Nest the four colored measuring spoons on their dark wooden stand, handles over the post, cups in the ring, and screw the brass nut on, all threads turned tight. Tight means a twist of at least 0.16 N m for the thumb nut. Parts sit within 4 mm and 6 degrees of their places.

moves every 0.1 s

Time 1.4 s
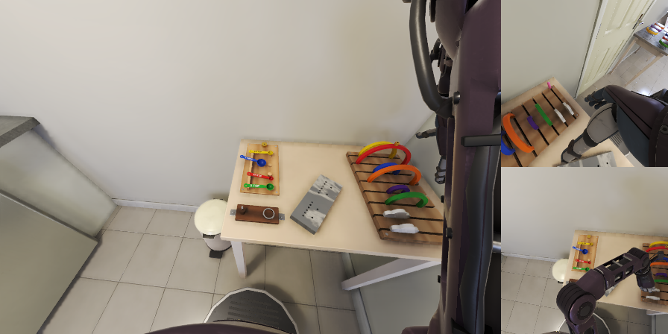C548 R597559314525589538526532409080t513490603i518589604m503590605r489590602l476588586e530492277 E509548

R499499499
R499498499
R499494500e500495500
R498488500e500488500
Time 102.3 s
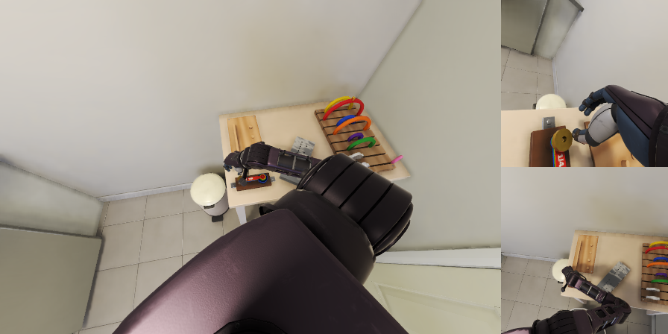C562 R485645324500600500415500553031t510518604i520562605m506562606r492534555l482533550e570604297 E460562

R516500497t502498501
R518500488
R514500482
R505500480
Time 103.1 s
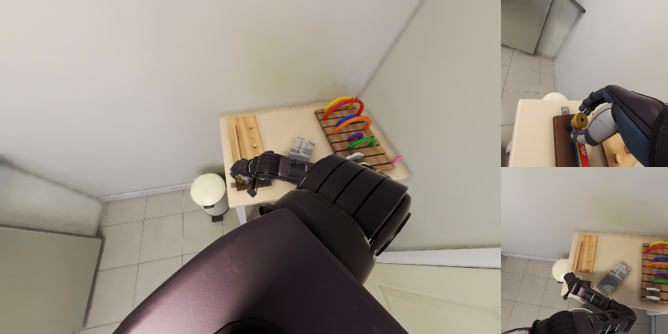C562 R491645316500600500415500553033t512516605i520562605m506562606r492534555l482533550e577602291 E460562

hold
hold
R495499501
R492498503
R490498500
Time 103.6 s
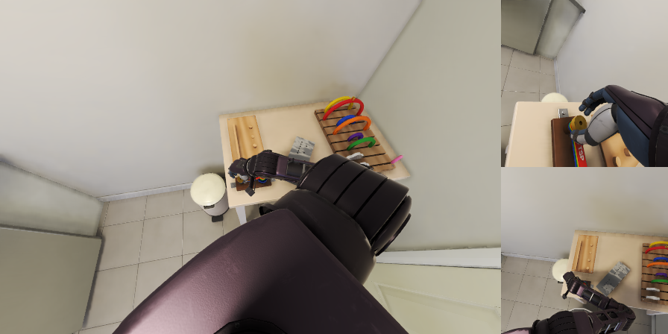C562 R490644317500600500415500553034t512515605i520562605m506562606r492534555l482533550e576603291 E460562

R489499496
R487500495
R486500498t501504499
R487500502t501505499
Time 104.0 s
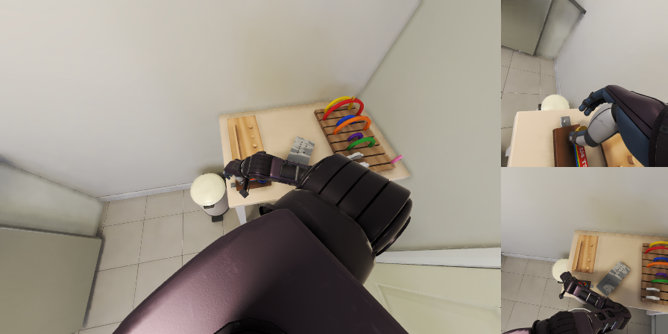C562 R485644315500600500415500553036t513513605i520562605m506562606r492534555l482533550e571606291 E460562

R488500506t500506499
R491500510t499506499
R495500512
R499500513
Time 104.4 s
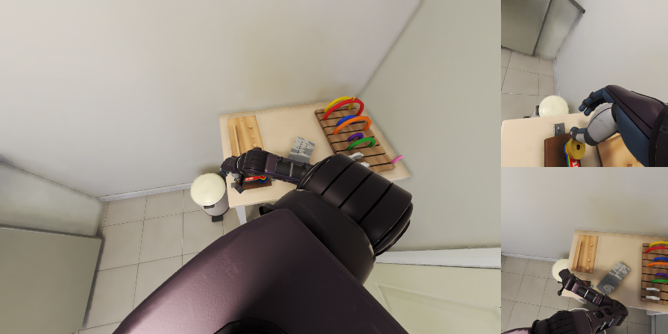C562 R483644319500600500415500553030t515520604i520562605m506562606r492534555l482533550e568608293 E460562

R503500512t496501500
R507501510t496499500
R509501507t496497500
R511500502
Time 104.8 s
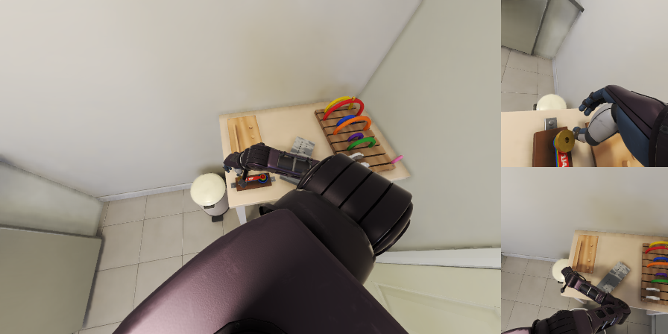C562 R485645323500600500415500553029t511521603i520562605m506562606r492534555l482533550e570605295 E460562

R511500499t499495501
R511500501t500495501
R509500502t501495501
R510500495
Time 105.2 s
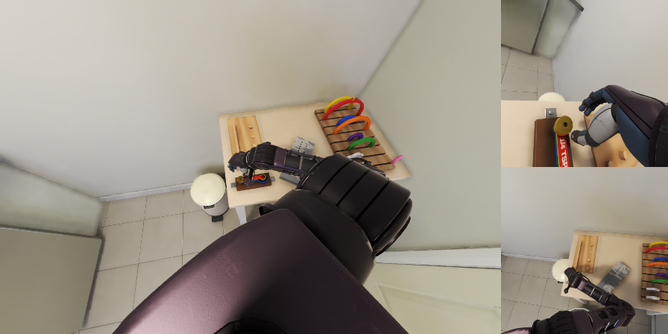C562 R490645323500600500415500553033t511516604i520562605m506562606r492534555l482533550e574602295 E460562

R509500485t502500500
R505501480
R499501481
R496501488
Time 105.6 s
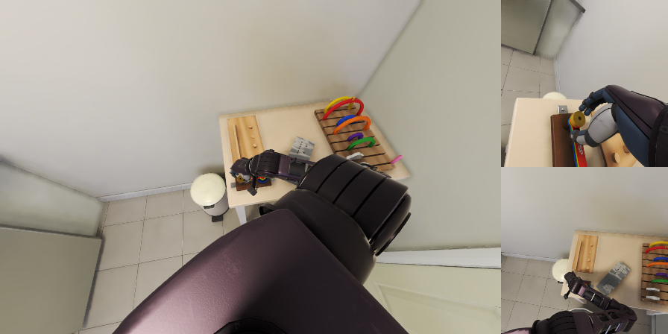C562 R491645316500600500415500553033t513516604i520562605m506562606r492534555l482533550e577601291 E460562

R497500495
hold
hold
hold
R498501499500478500500
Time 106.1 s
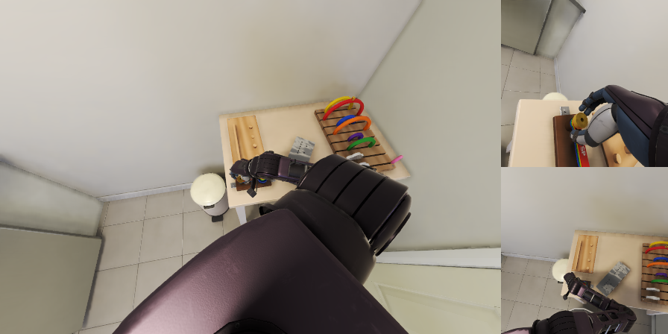C562 R491645316500600500415500553033t513516604i520562605m506562606r492534555l482533550e577602290 E460562

R498501499500456500500
R500501501500446500500
R501500502500446500500
R500499502500446500500e482478536
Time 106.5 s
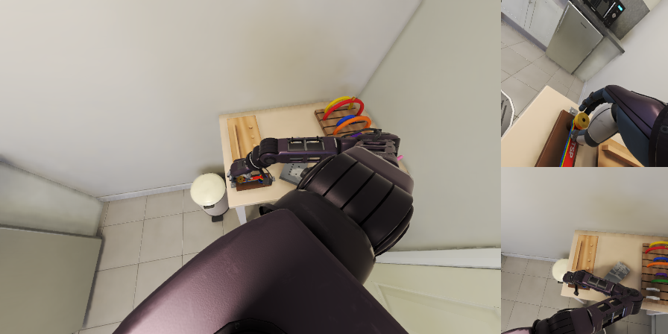C562 R491646315501600501401501490033t513516604i520562605m506562606r492534555l482533550e577585311 E460562

R499498501500445500500
R498498499499444501500
R498499499499444501500
R498499499499443500500e460507522
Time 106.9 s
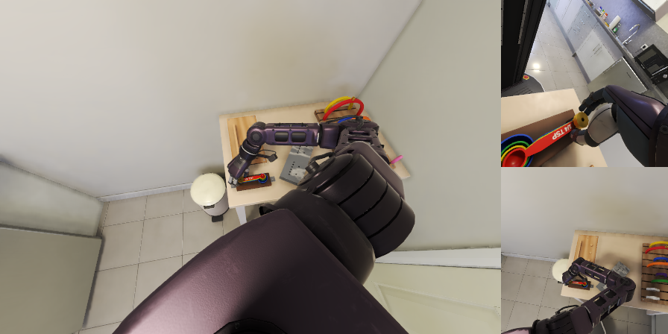C562 R491645316499600501435500424033t513516604i520562605m506562606r492534555l482533550e566587319 E460562

R498499499500444499500e456495528
R498499499500447499500e457483531
R499500499500451500500e456473531
R500500500500464500500e466474524
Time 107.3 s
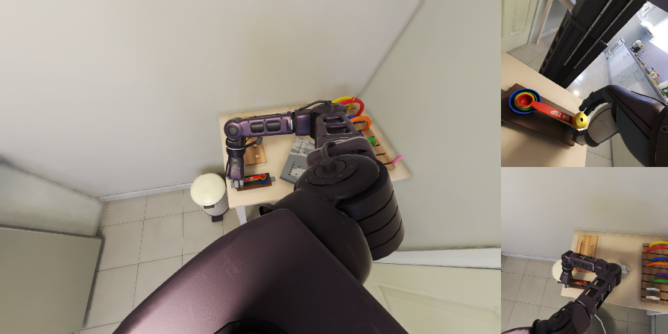C562 R491645315499600500504500400033t513516604i520562605m506562606r492534555l482533550e549581330 E460562

R501499501500483499500
hold
hold
hold
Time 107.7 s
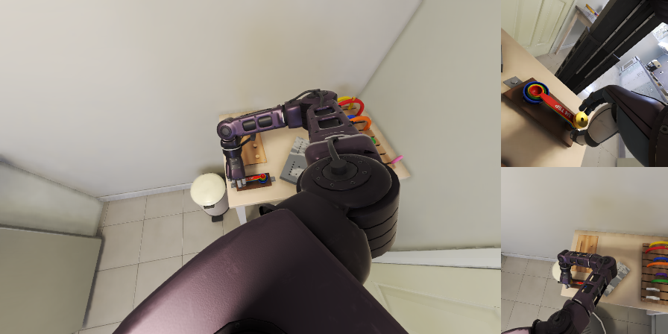C562 R491645316500600500519500402033t513516604i520562605m506562606r492534555l482533550e545578333 E460562

Rt500505500i500495500m500494500
hold
Ri500495500m500494499
Rt500504500i500495500m500494499
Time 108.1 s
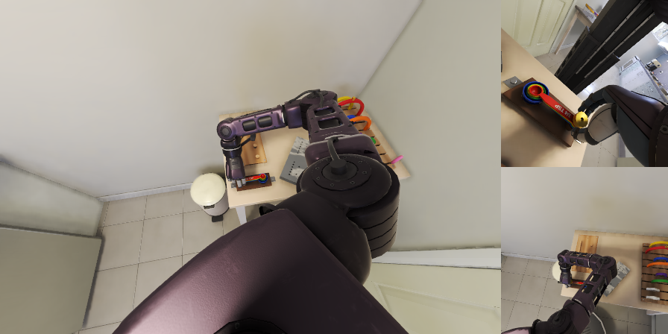C562 R491645316500600500519500402024t513520604i520557605m506557606r492534555l482533550e545578333 E460562

Rt500504500i500495500m500494500
Rt500504500i500499500m499500500
Rt500507498i499496498m499496498
Rt502520493i498490496m499491495r500500498l501500498
Rt503529488i498484495m499485493
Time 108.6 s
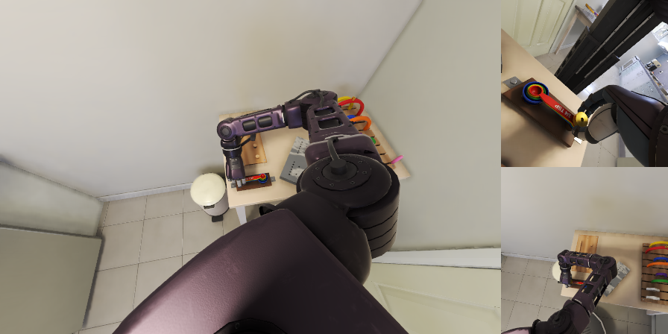C562 R491645316500600500519500402019t513523604i520555605m505555605r492534555l482533549e545578333 E460562

Rt503529487i498484494m500485493r500500497
R500499499500505500500t503529487i498483494m500485493l501500498
R500499499501523500500i497483494r500500498e517492499
R501500499501541500500t504525490i497485495m500487495r500500498l500500498
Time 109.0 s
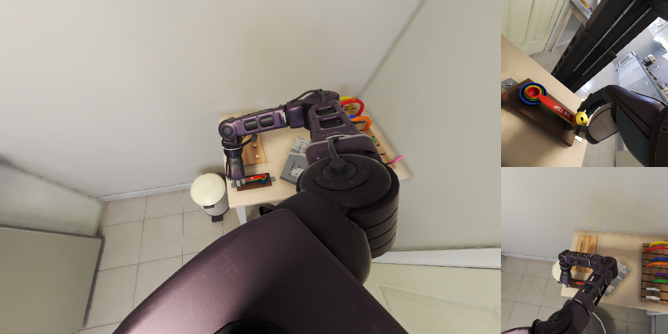C562 R492645316500600500506500400017t512524604i521555605m505553604r492534552l483533547e547577333 E460562

R500499499500551500500t504522492i498486496m500489496r500500498l500500498
R500499499500554500500t504525490i498485495m500488495r500500498
R500500499500554500500t505528488i498483494m499486493r500500498l500501498
R500500499500552501500t505529487m499485493r500501498
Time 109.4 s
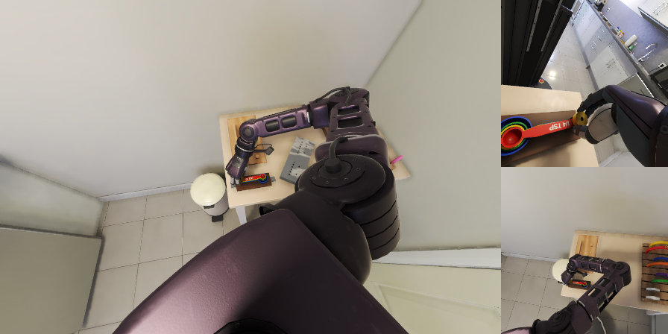C562 R491645316501600500439501421017t512524604i521554605m506553605r492534549l482533544e562573329 E460562

R501500499501550501500
R500500498500546500500l500501499
R500500497500543500500i495483493r499501499e520501486
R499500497500541500500e519512481
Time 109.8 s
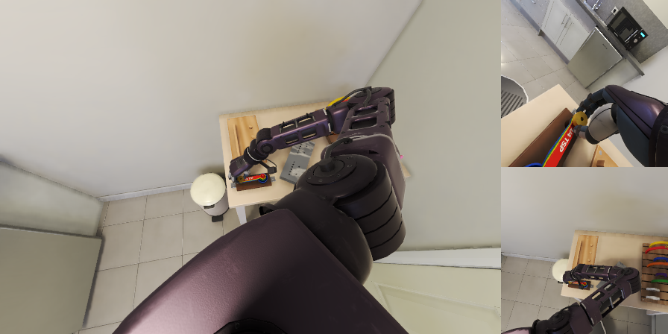C562 R491645316501600500403501474016t511524604i521554605m505553605r492535548l482535543e571570324 E460562

R499500497500542500500
R499500498500547500500e513525477
R499499498501551501500t507530487r500501499
R499499498501554501500
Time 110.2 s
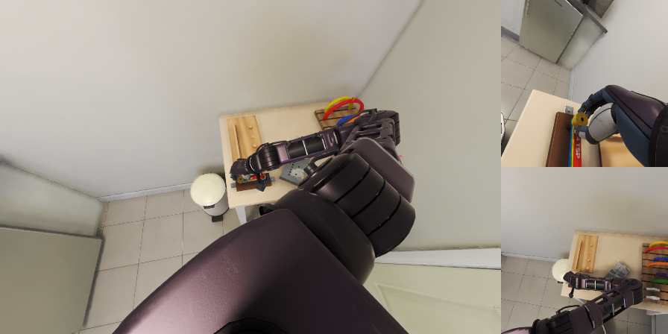C562 R491646316501600500407501536017t511524604i519554605m505553605r491535547l482535543e576580316 E460562

R499499499501552501500
R499499498501535500500
R498499498501515500500
hold
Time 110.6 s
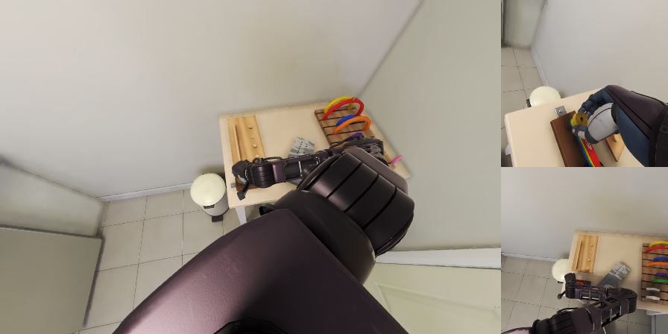C562 R492645316500600500435500576017t513523604i518554605m505552605r491536547l482535543e574592308 E460562

Rt504530486m500488494
R498499498500500500500
Rt502516495i500491497m500494497
Rt500500501i500499500m499500500
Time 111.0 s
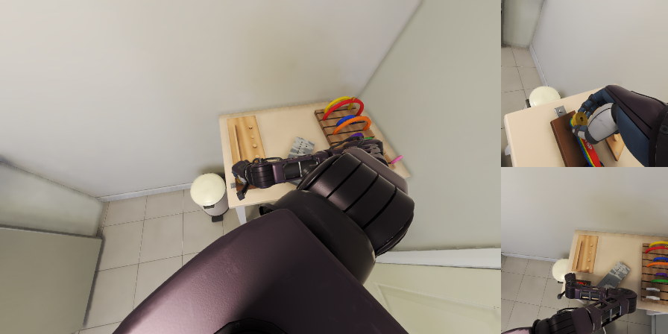C562 R491645316500600500435500576018t513523604i519555605m505553605r491536547l482535543e573592308 E460562

Rt500498500i500502500m500502500
Rt500496500i499504500m500503500
Rt500493499i499508500m500508500r500500501l500500501
Ri500507500m500508500r500497503l501498502
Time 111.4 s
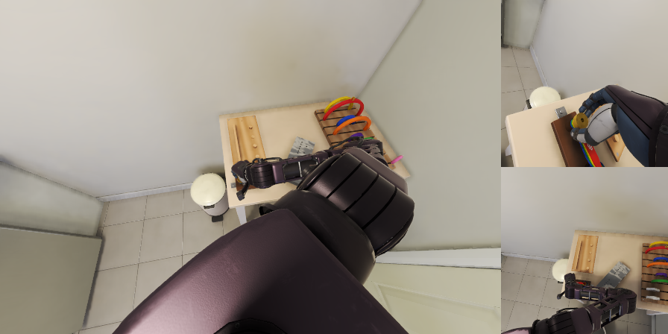C562 R491645316500600500435500576030t513517604i518561605m505559605r491536547l482535543e574593308 E460562

Rt500497500i501503500r500498505l500498504
Rm501502500r500499503l500499503
R499500500500489500500t500501500i501499500r500500502l500500502
R499500500500469500500m500499500r500500502l500501503
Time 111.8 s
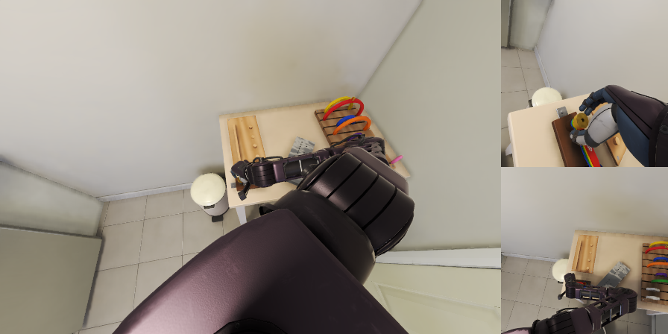C562 R491645316500600500427500569034t513516604i520562605m506563605r492534551l482533547e574591309 E460562

R499500500500453499500
R500500500500447499500r500500502l500500501
R500499500499449500500r500500502l500500501
R499499500499453501500
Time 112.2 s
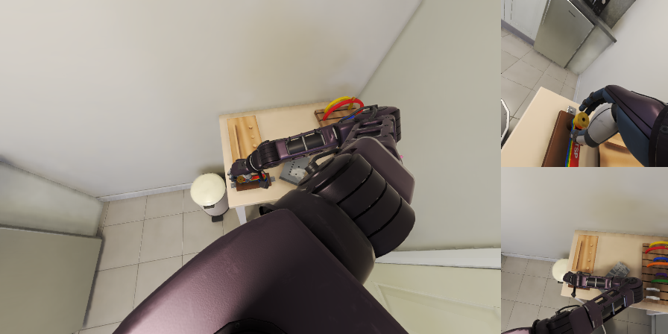C562 R492646315501600500400501506033t513516604i520562605m505562605r492534554l481534549e575576318 E460562

R499499501500457501500r500500502
R499499501500458501500
R499499500500458500500l501499501
R498499499499455500500
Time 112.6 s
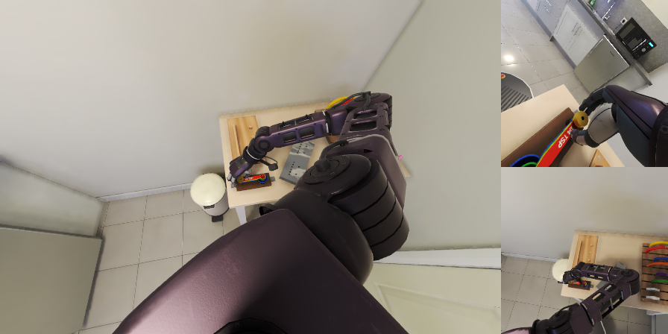C562 R492646316501600501414501450033t513516604i520562605m505562605r492534556l482533550e570572324 E460562

R498499498499450500500
R498499498499447501500e468512513
R498499498500446501500
R499499499500446500500e460504516
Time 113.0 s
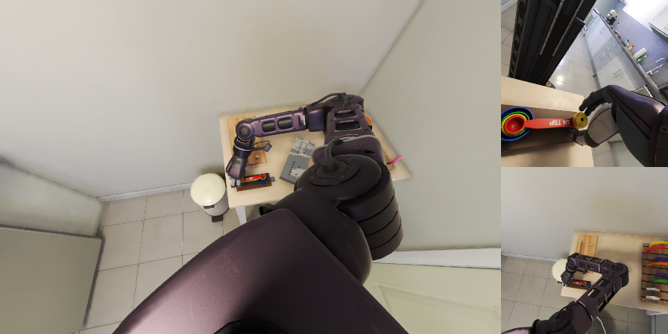C562 R491645316499600500469500405033t513516604i520562605m505562605r492534556l482533550e558577329 E460562

R499500499500446499500e453493520
R499499500501456499500e459486518
R499499500501475500500
R501500499
